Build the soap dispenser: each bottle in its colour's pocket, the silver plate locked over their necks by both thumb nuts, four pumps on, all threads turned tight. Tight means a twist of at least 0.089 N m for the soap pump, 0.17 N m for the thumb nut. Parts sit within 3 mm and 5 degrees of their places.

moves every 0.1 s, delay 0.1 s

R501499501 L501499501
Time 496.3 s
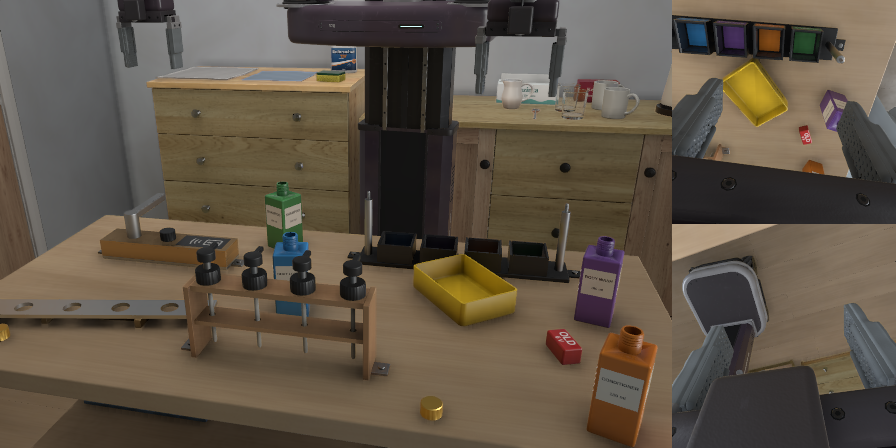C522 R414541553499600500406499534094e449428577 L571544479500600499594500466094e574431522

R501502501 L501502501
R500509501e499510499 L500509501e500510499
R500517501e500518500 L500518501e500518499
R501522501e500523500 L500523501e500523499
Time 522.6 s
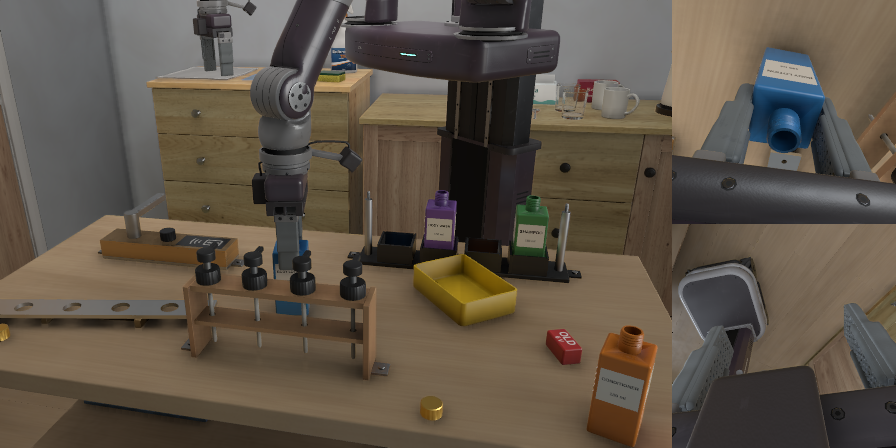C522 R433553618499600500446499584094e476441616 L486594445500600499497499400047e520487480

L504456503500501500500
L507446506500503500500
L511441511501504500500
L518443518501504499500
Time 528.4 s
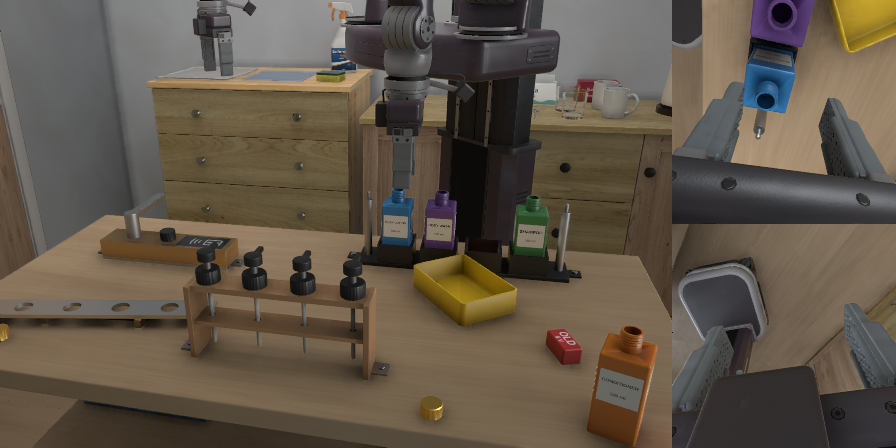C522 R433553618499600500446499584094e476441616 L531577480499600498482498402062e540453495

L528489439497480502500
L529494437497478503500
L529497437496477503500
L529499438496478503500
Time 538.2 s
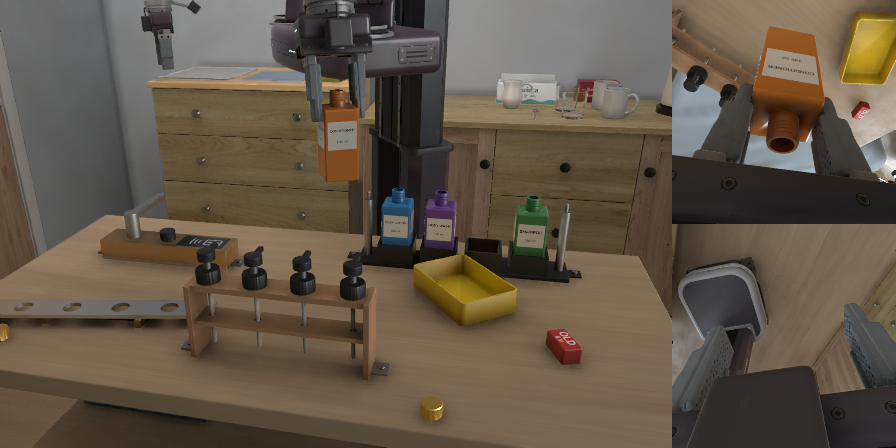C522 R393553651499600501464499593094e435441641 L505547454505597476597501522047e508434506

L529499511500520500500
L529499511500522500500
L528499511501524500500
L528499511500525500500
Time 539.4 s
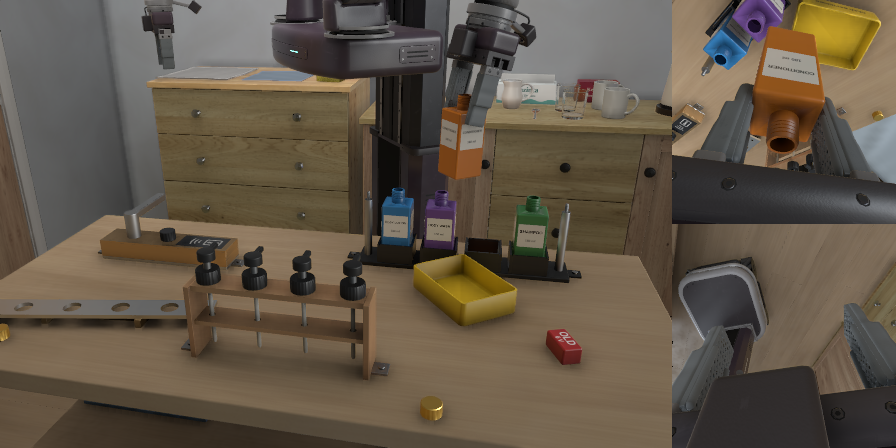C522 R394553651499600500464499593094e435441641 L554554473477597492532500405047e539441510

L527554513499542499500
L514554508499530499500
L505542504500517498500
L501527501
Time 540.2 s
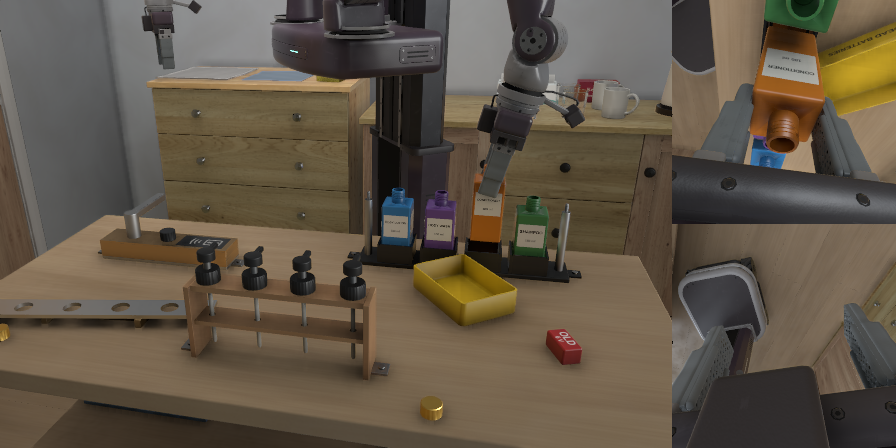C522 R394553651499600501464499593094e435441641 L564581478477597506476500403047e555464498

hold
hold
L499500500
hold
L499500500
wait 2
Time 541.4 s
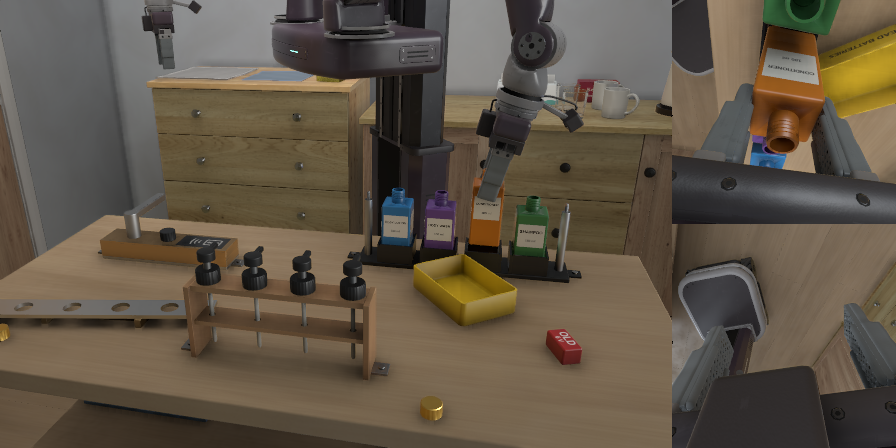C522 R394553651499600501464499593094e435441641 L564583478477597505476500403047e556465498

L500518500
L500518500
L500513500
L500507501
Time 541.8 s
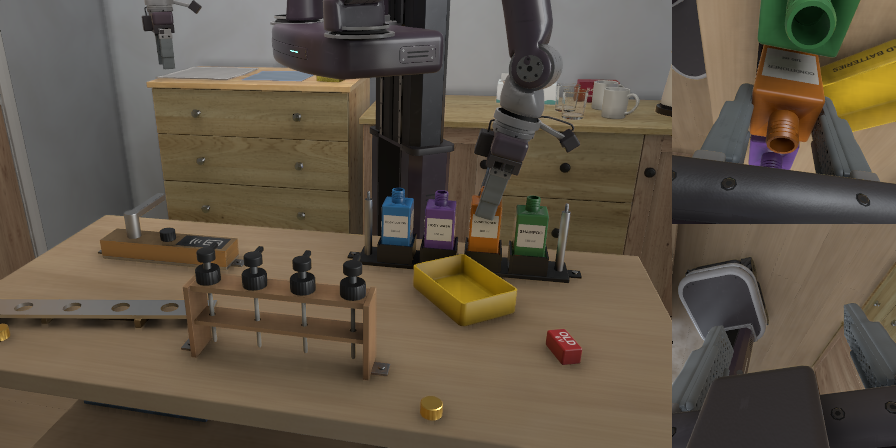C522 R394553651499600501464499593094e435441641 L564592478477597505476499403048e558472496

L500502501
hold
hold
hold
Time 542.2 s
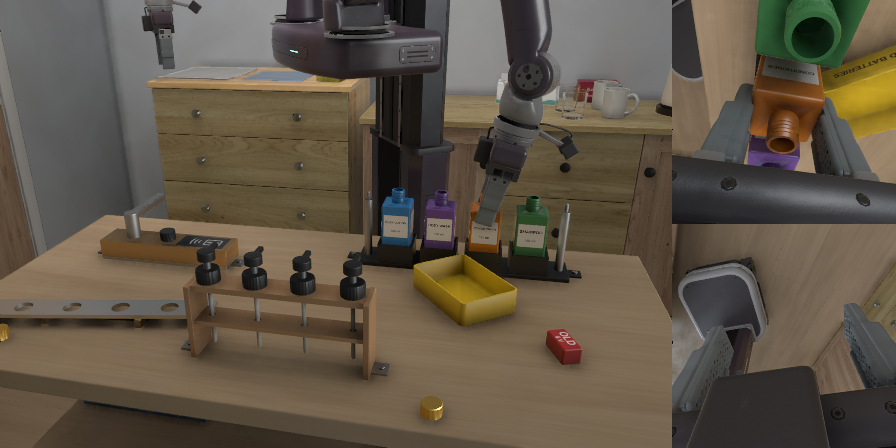C522 R394553651499600501464499593094e435441641 L564593479477597505476499403048e558474495

L500501500500500500515
hold
hold
hold
L499495501
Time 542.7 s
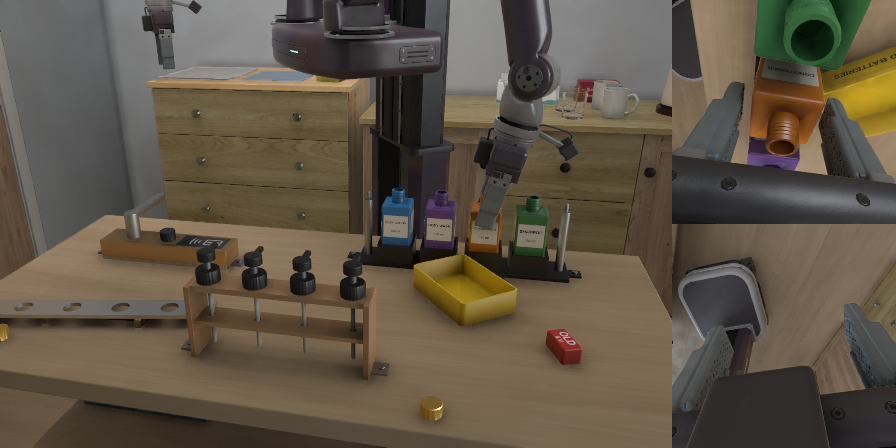C522 R394553651499600501464499593094e435441641 L564594478477597505476499403063e558474495

L499487501
L497475499
L492461498
L478460494
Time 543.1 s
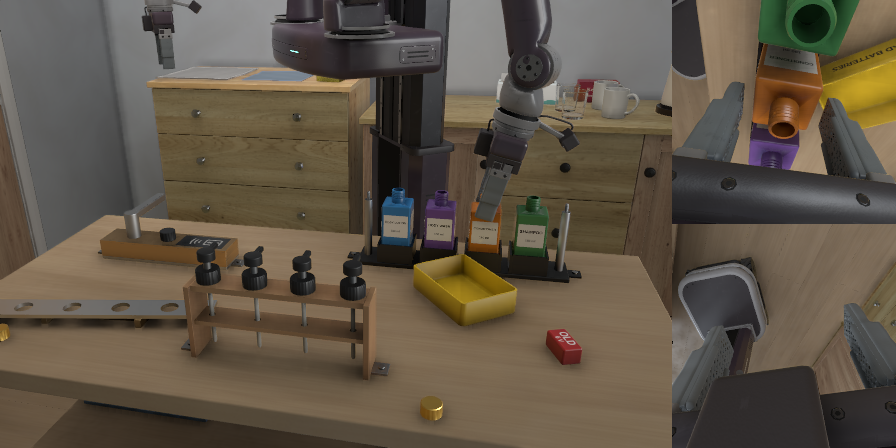C522 R394553651499600501464499593094e435441641 L563589478478597505476499403063e557469496

L458473489500499499500
L444486485501498498500
L439493484501497498500
L439496483500497498500
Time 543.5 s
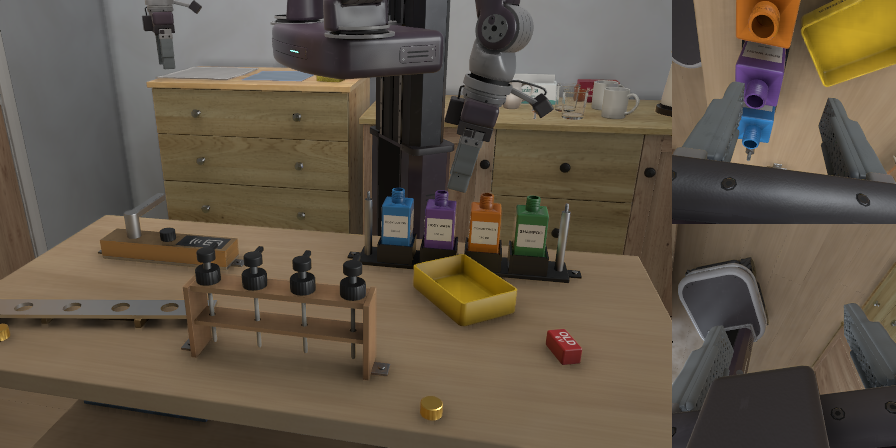C522 R394553652499600501464499593094e435441641 L548577474480598504478500403063e544458496

L440498484499498498500
L440499484499498498500
L440499484500497498500
L440499484500497498500
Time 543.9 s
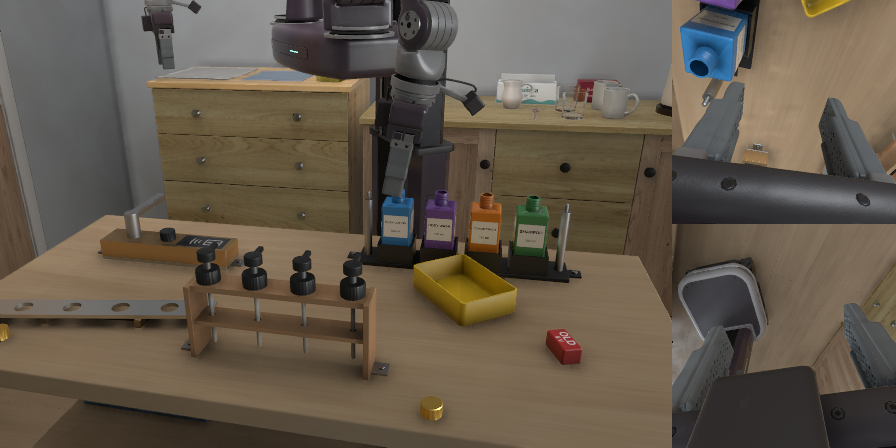C522 R393553651499600501464499593094e435441641 L522576466484599503481500402063e526455491

L440499483499497498500
L440500482499497498500
L439500483499498498500
L439499483499498498500
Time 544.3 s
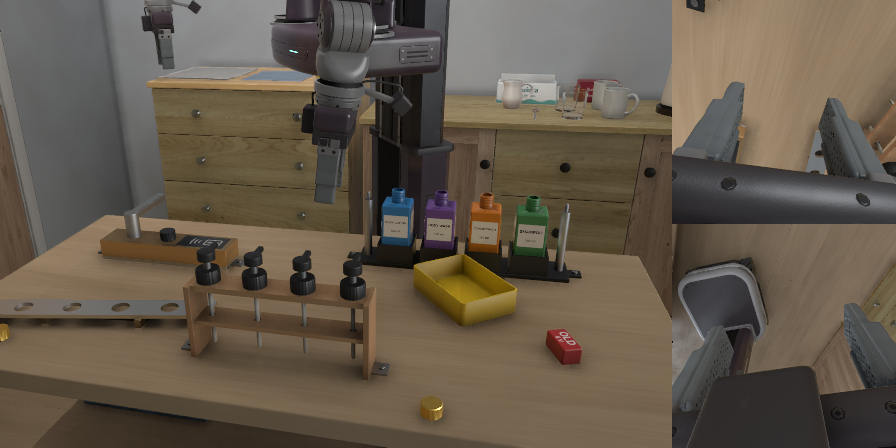C522 R393553651499600501464499593094e435441641 L497576459488599502486501401063e508456487

L440499483499497498500
L440500483499497498500
L440502483499497498500
L440506483499497498500
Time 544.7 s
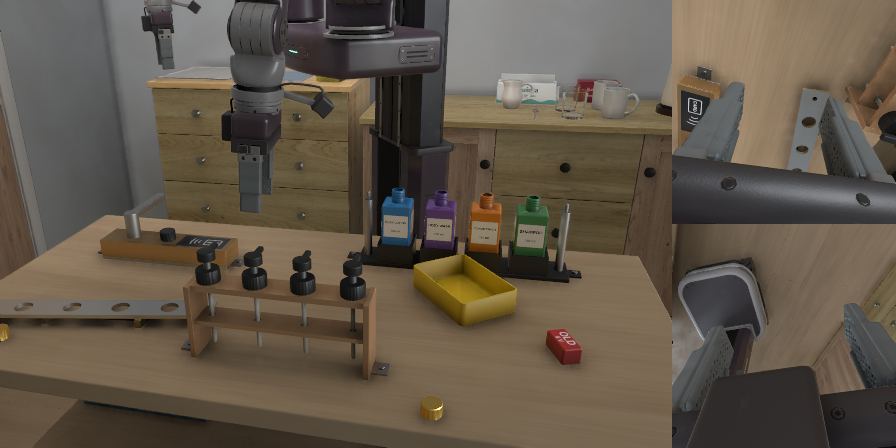C522 R393553651499600501464499593094e435441641 L471576452493600501489501401063e490460485

L441512483499498498500
L445521484499498498500
L450531486498497498500
L459541489498497498500
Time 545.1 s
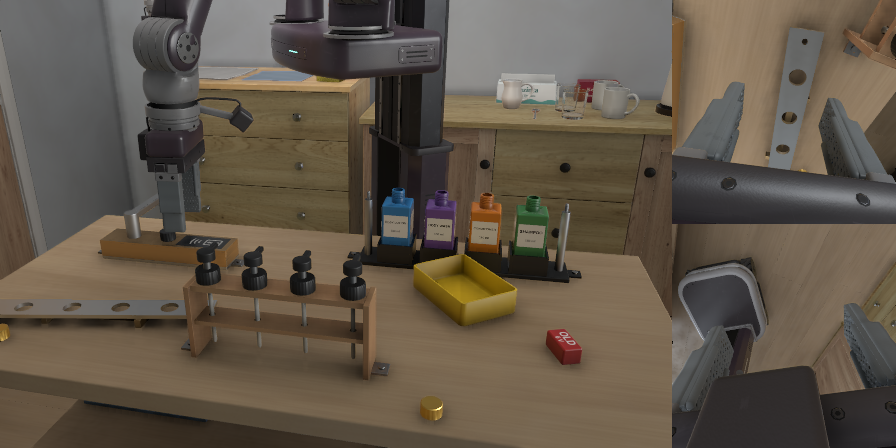C522 R393553651499600501464499593094e435441641 L447581445497600501493501400063e475472483

L471547492
L484544495499499500500
L493532498
L498518500
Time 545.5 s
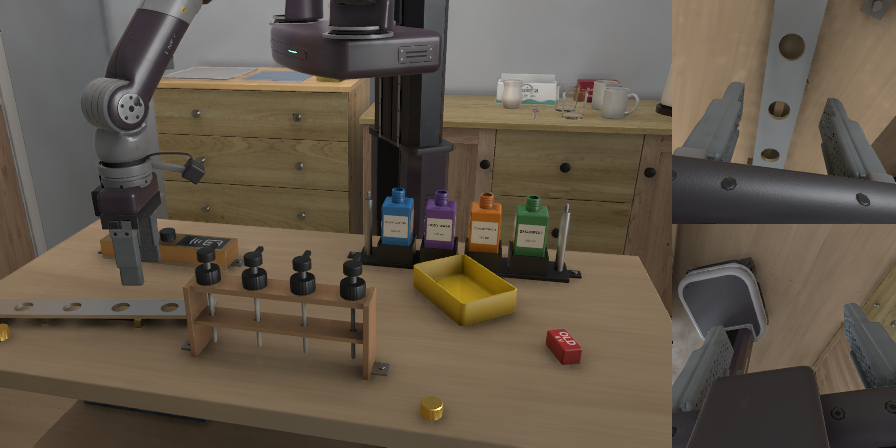C522 R393553651499600501464499593094e435441641 L433599441500600500496500400063e466495481

L501507501
L501502501
hold
hold
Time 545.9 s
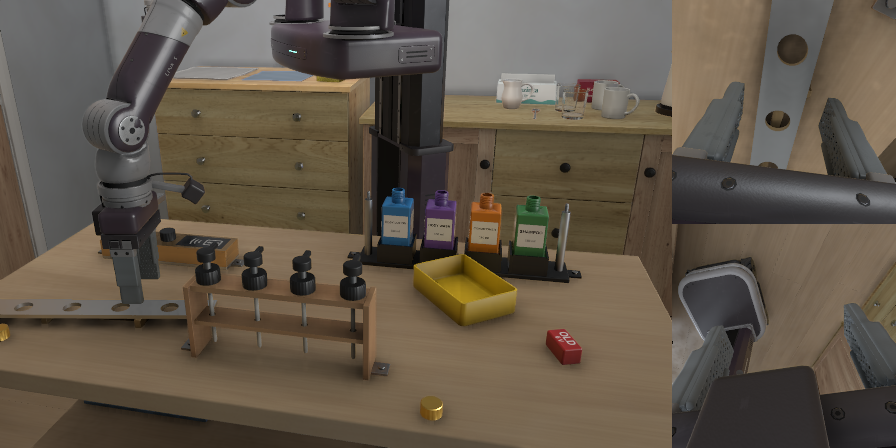C522 R393553651499600501464499593094e435441641 L433604441500600499496499400063e466500481

L501504500500500500497
L501509500
L501515500
L501517500
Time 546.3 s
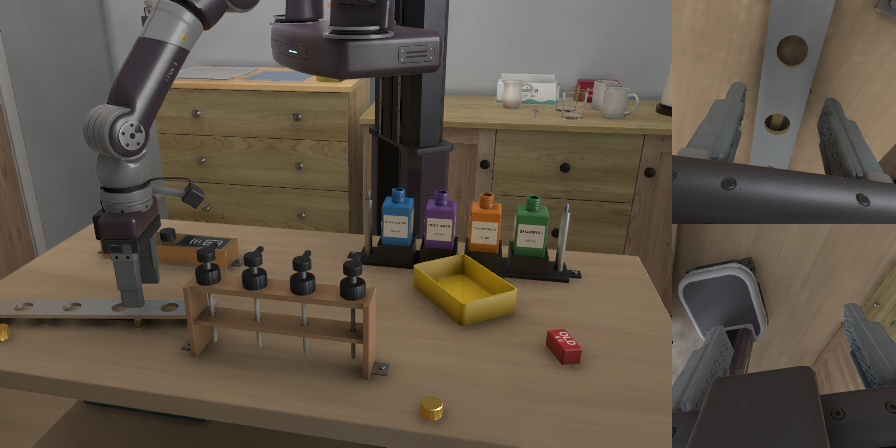C522 R393553651499600501464499593094e435441641 L433606441500600499496499400060e466502481

L501514501
L501509501
hold
hold
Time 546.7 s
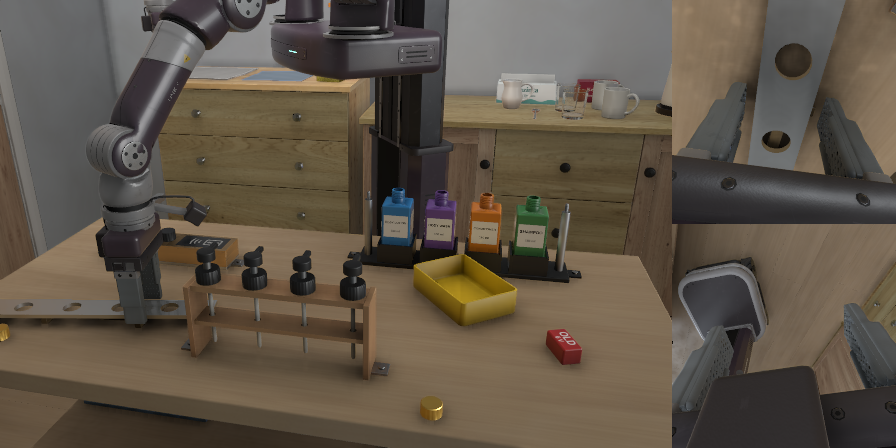C522 R393553651499600501464499593094e435441641 L433612441500600499496499400060e466509481

hold
hold
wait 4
L501499501500500500476
hold
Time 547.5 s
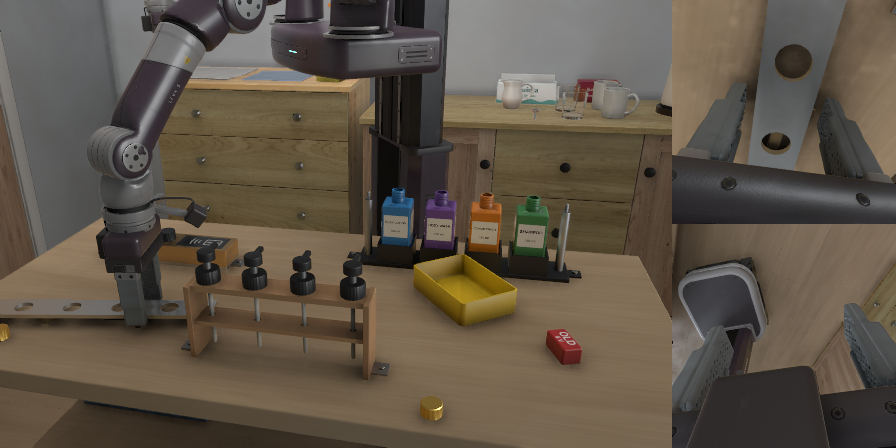C522 R393553651499600501464499593094e435441641 L433612441500600499496499400060e466509481

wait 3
L501499500500500500492
hold
hold
L501492501
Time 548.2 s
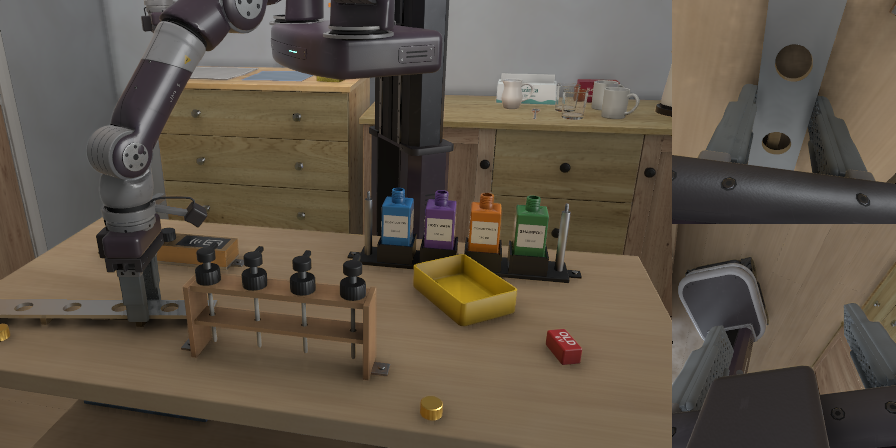C522 R393553651499600501464499593094e435441641 L433612441500600499496499400043e466509481

L502482501
L504464501
L509450503500501500500
L519444505500502500500
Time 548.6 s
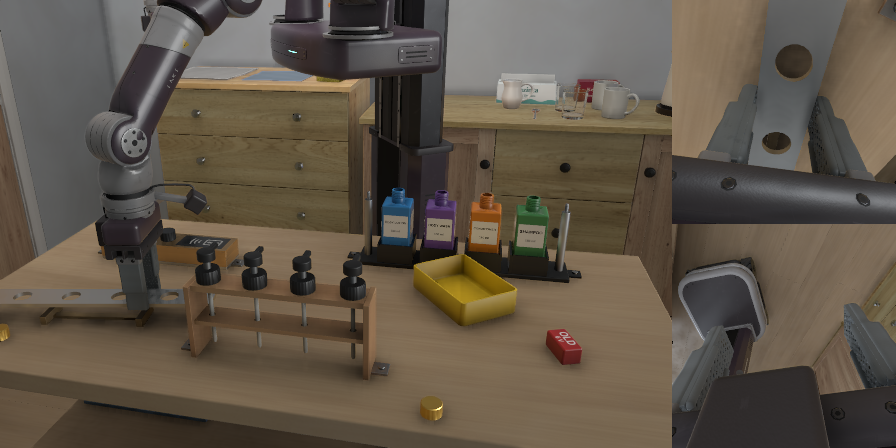C522 R393553651499600501464499593094e435441641 L434605441500600499496499400043e466500481

L530446508
L542454511501502500500
L552465514501503500500
L558476515
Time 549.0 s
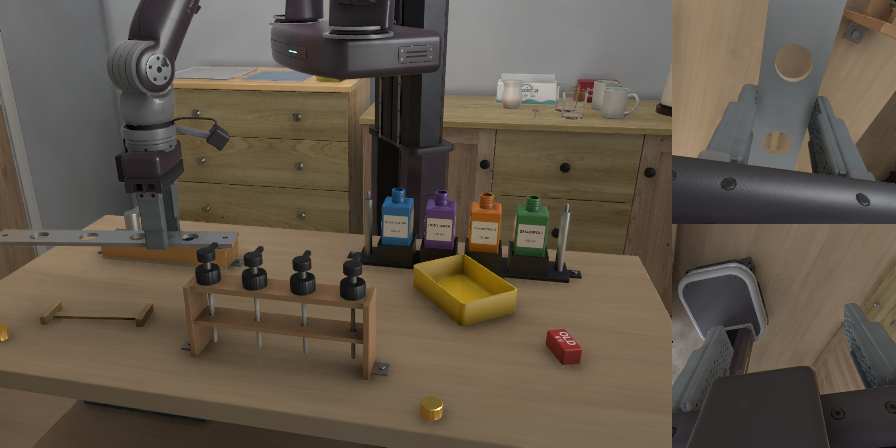C522 R393553651499600501464499593094e435441641 L445584444499600498493498400043e473475483

L561485516501502499500
L563492517501502499500
L564496517501503499500
L564498517500503500500
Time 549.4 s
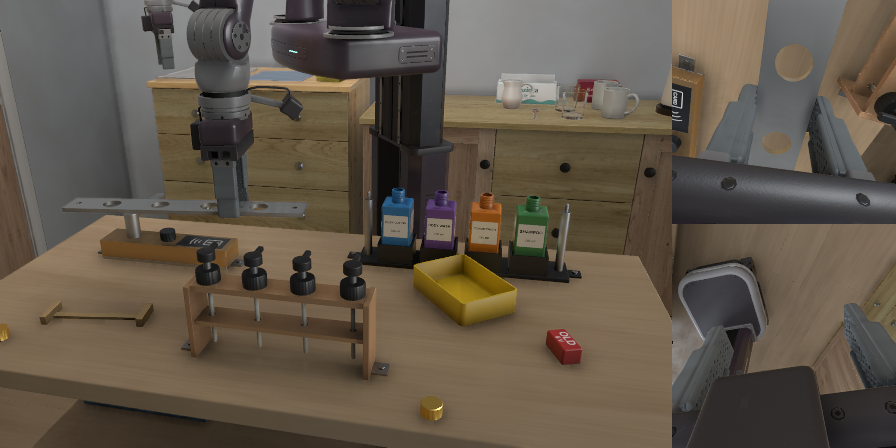C522 R393553651499600501464499593094e435441641 L470577450500600499489499401043e487462485

L564499517500502500500
L564499517500502500500
L564499517500502499500
L563498517500502499500
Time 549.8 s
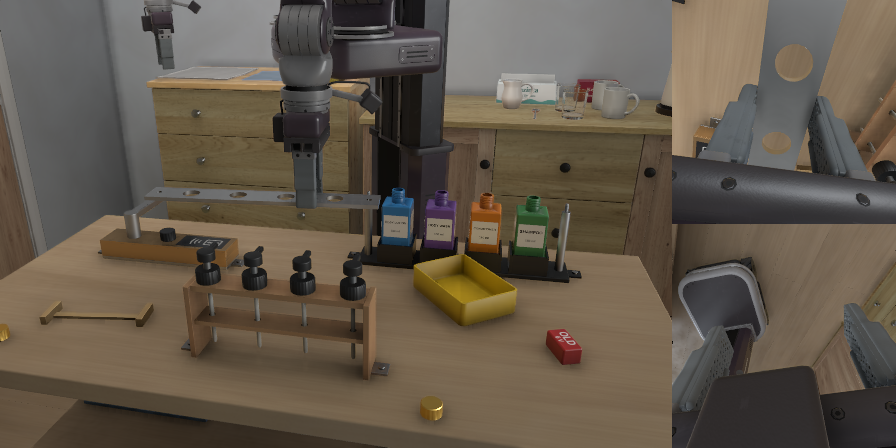C522 R393553651499600501464499593094e435441641 L497577457499600499485499401043e503456486

L562498516500502499500
L563499517501502500500
L563500517501502500500
L563499516500503500500
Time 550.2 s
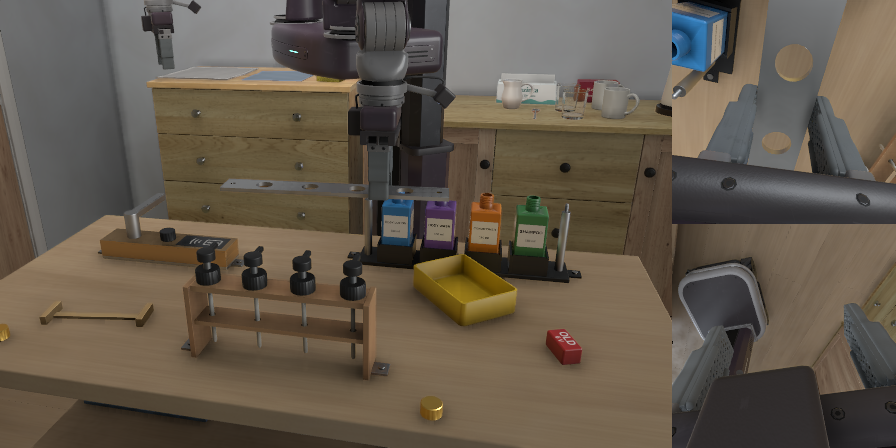C522 R393553651499600501464499593094e435441641 L523577463500600499482499402043e521454488

L563499516
L563499516500502499500
L563500517500502499500
L560502516
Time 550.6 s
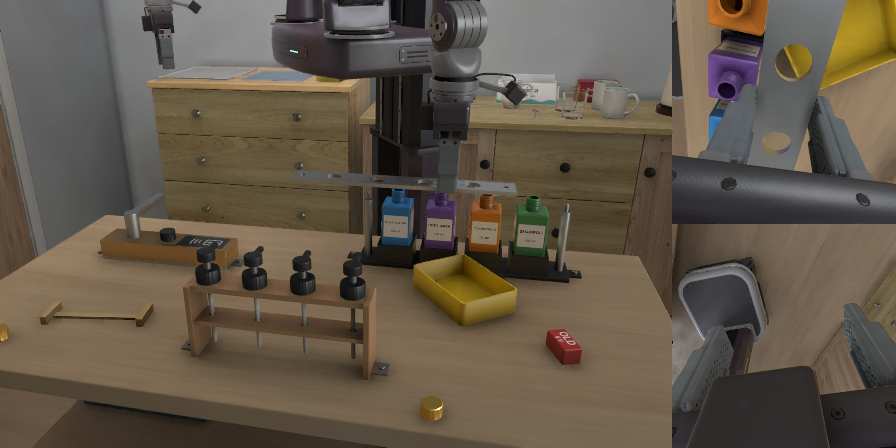C522 R394553651499600500464499593094e435441641 L550577470500600499478499402043e539454493

L554504514500501499500
L538507510
L519509505
L507506502
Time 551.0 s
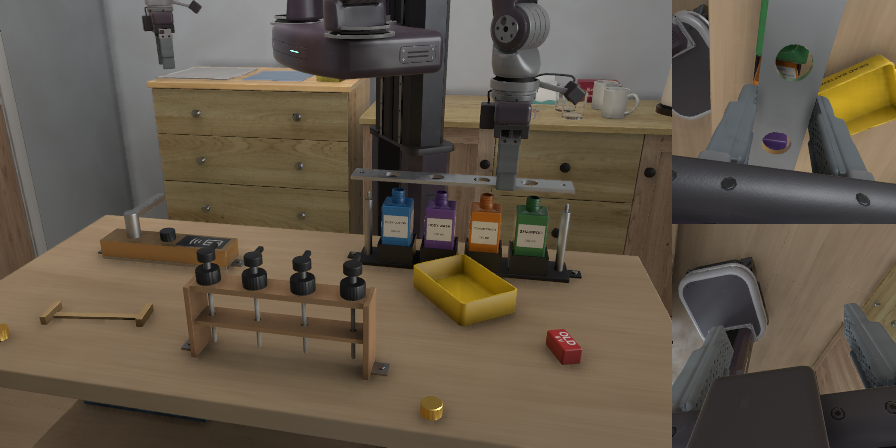C522 R394553651499600500464499593094e435441641 L571579476500600499476499403043e553458497

L501502501
hold
hold
L500499500500500501500
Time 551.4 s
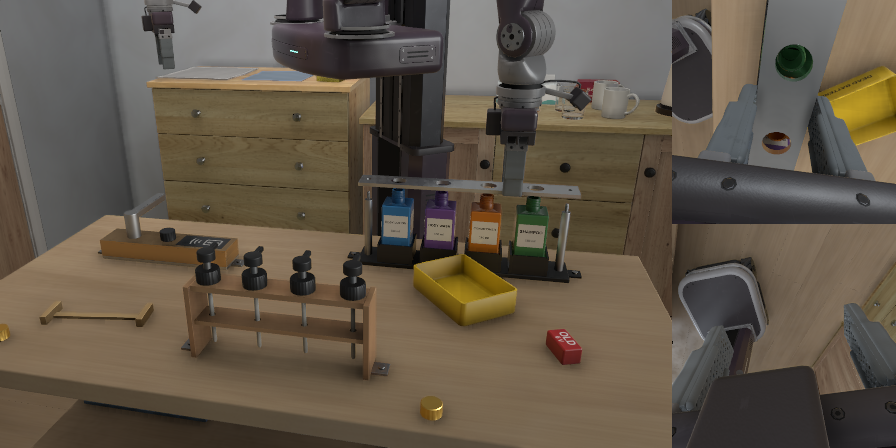C522 R394553651499600501464499593094e435441641 L573581476501600499476499403043e554460497

L500501501
L499503501500499501500
L499504501
L500504501
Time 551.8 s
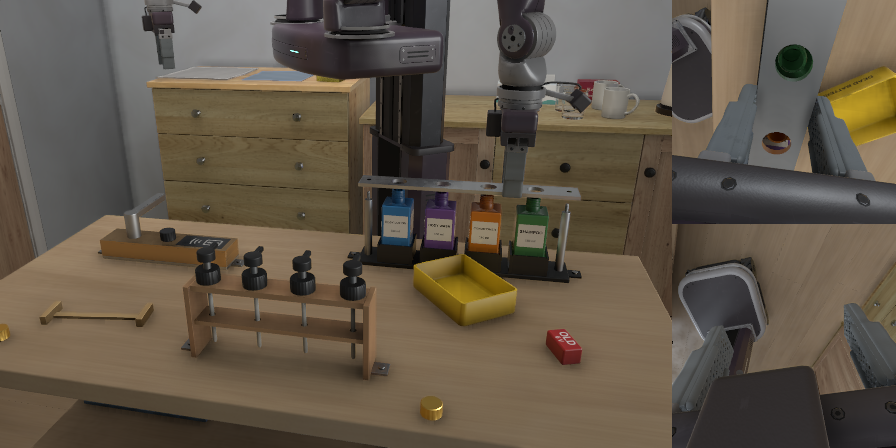C522 R394553651499600501464499593094e435441641 L573582476500600499477499403043e555460497

L500504501
L500504500
L499504500
L499504501
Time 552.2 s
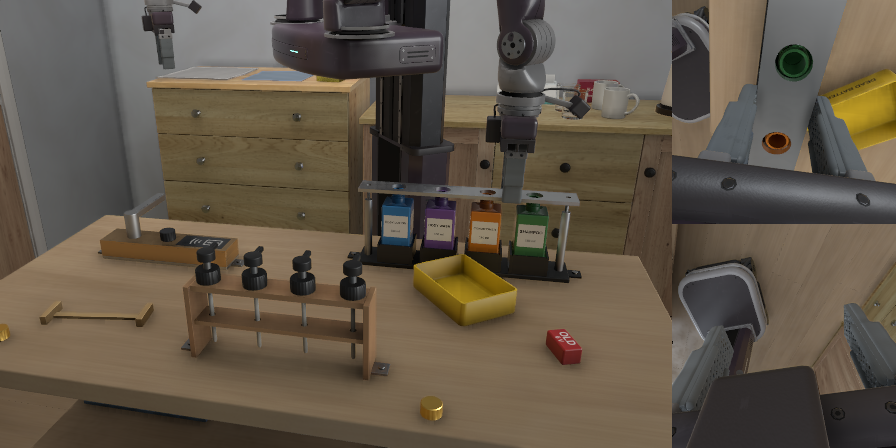C522 R394553651499600501464499593094e435441641 L573584476500600499477499403043e556462496

L499504501
L500504501
L500504500
L500504500
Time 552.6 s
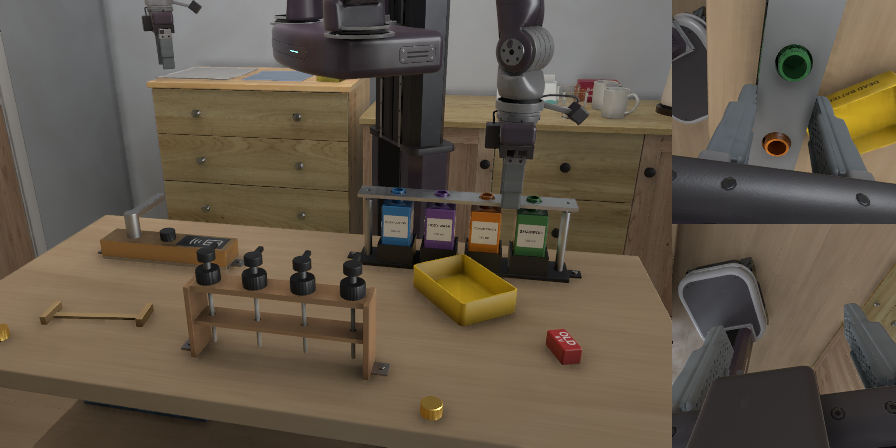C522 R394553651499600501464499593094e435441641 L573586476500600499477499403043e556464496

L499504501
L499503501
hold
L500500500
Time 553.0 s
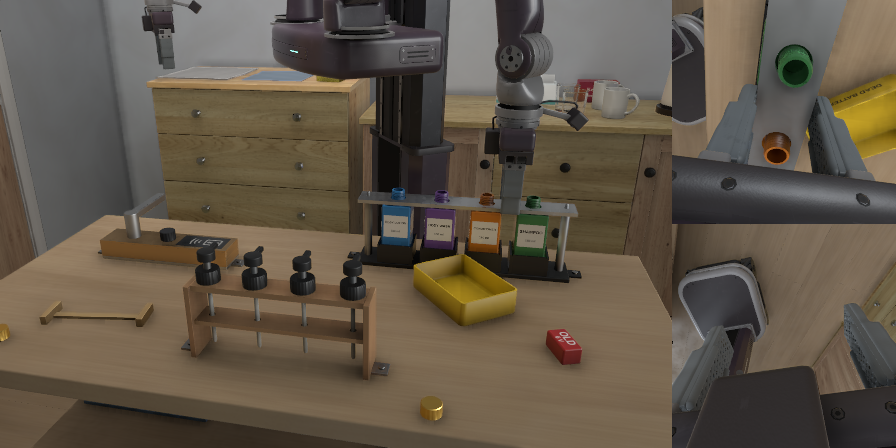C522 R394553651499600501464499593094e435441641 L573588476501600499477499403043e557466495

hold
hold
L500499500
hold
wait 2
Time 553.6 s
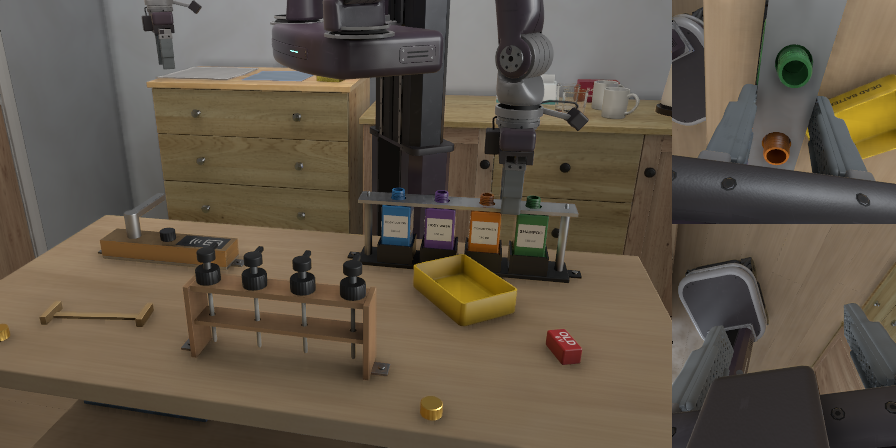C522 R394553651499600501464499593094e435441641 L573588476501600499477499403043e557466495

L500500501500500500516
hold
hold
L499499500
hold
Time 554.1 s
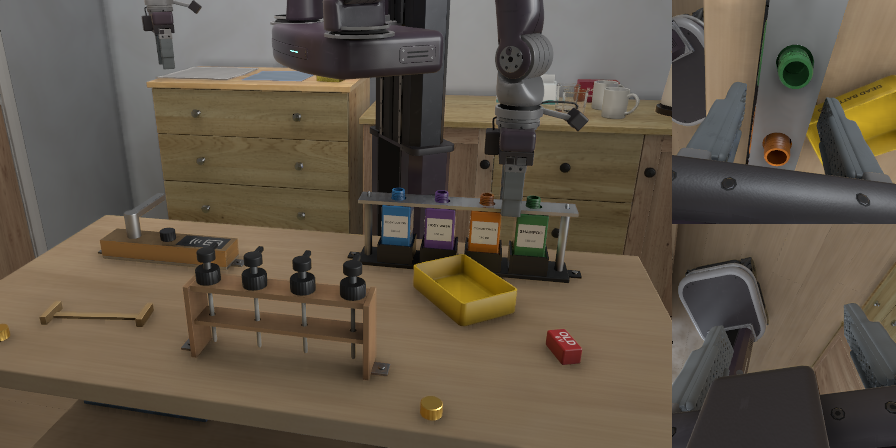C522 R394553651499600501464499593094e435441641 L573589476501600499477499403059e557466495

L499493500
L499486500
L495478490500498501500
L489472477499495501500
